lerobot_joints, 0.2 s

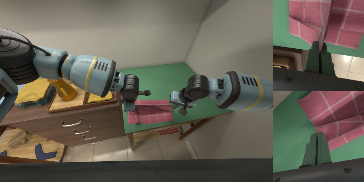R joints 111 54 -99 120 73 -72 -98, 462 -222 59, 17 8 -98, 23 97 12, 1. L joints 129 11 -119 104 86 -66 2, 467 33 62, 18 7 -98, -98 2 -18, 2. Torso joints 413. Base. Camera 188 -2 516, 66 -1 -75, -2 -100 0
{"right_j1.pos": 110.7, "right_j2.pos": 54.2, "right_j3.pos": -98.8, "right_j4.pos": 119.7, "right_j5.pos": 73.1, "right_j6.pos": -72.0, "right_j7.pos": -97.6, "right_grip.pos": 1, "left_j1.pos": 129.4, "left_j2.pos": 11.0, "left_j3.pos": -118.8, "left_j4.pos": 103.9, "left_j5.pos": 86.0, "left_j6.pos": -65.8, "left_j7.pos": 1.7, "left_grip.pos": 2, "t1.pos": 412.8, "forward.pos": 0.0, "left.pos": 0.0, "turn_left.pos": 0.0}

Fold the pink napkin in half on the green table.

{"right_j1.pos": 104.7, "right_j2.pos": 63.3, "right_j3.pos": -98.4, "right_j4.pos": 128.2, "right_j5.pos": 62.8, "right_j6.pos": -58.8, "right_j7.pos": -94.9, "right_grip.pos": 0, "left_j1.pos": 129.4, "left_j2.pos": 13.4, "left_j3.pos": -121.7, "left_j4.pos": 113.9, "left_j5.pos": 71.9, "left_j6.pos": -61.8, "left_j7.pos": 14.3, "left_grip.pos": 0, "t1.pos": 412.3, "forward.pos": -0.1, "left.pos": 0.0, "turn_left.pos": 0.0}
